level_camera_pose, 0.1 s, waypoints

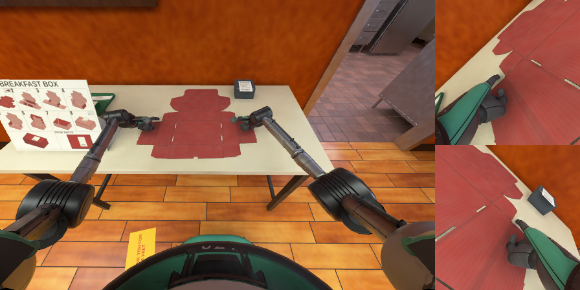R 141 563 520, 1 100 -5, -11 5 99, 0, tips 28 78 88, 27 146 94, 6 41 63, -10 38 58, -21 38 55. L -351 563 515, 1 100 -4, -11 -4 -99, 0, tips 26 -84 88, 27 -144 96, 5 -40 64, -10 -38 58, -21 -38 54. Base. Head 0 48. Camera 1349, 0 79 62, 100 0 0
R535641380501600495489505599000t500500500i500500500m500500500r500500500l500500500 L412641379501600496489496401000t500500500i500500500m500500500r500500500l500500500 B500500500 E500500

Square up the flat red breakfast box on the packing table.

R538641373501600494489506599000t502503492i498490511m499500500r500500501l501499500 L415643372500600493489493401000t501500500i500506507m500502502r500500501l501500500 E502500
